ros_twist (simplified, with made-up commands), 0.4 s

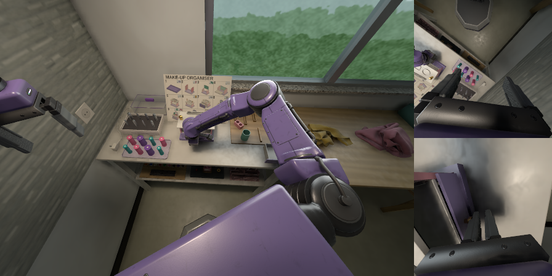R 562 -172 36, 22 -13 -97, -84 47 -26, 14. L 438 207 469, 0 0 -100, 0 100 0, 94. Base. Head -26 54. Camera 116 -32 726, 52 -25 -81, -43 -90 0

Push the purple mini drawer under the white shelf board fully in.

right_twist: {linear: {x: -0.019, y: 0.007, z: 0.022}, angular: {x: 0.00, y: 0.00, z: 0.00}}
right_gripper: {position: 0.014}
left_twist: {linear: {x: 0.000, y: 0.000, z: 0.000}, angular: {x: 0.00, y: 0.00, z: 0.00}}
left_gripper: {position: 0.094}
cmd_vel: {linear: {x: 0.000, y: 0.000}, angular: {z: 0.000}}
head: {pan: 0.00, tilt: 0.00}
